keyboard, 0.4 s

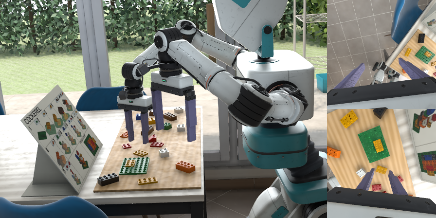R -141 660 1719, 0 100 0, -85 0 53, 54. L -2 487 1311, 1 100 0, -63 1 78, 128. Base. Camera 733, -2 30 95, 100 7 0

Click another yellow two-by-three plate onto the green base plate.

R> d2 f18 w7 e9
